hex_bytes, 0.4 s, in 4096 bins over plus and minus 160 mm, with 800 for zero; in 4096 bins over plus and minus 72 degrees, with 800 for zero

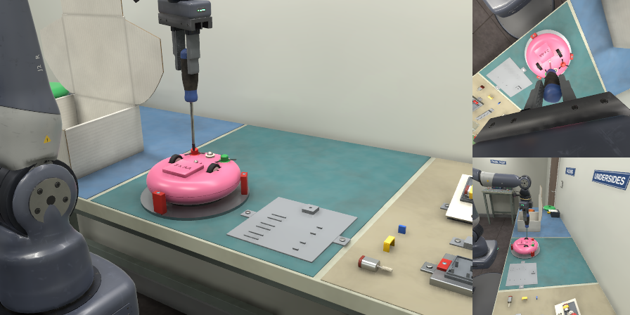R -102 196 993, -3 100 3, -61 -4 79, 33. Base. Camera 464, -2 36 93, 100 5 0

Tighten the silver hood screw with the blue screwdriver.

8087FB87E80D7F47FFC8D800800800
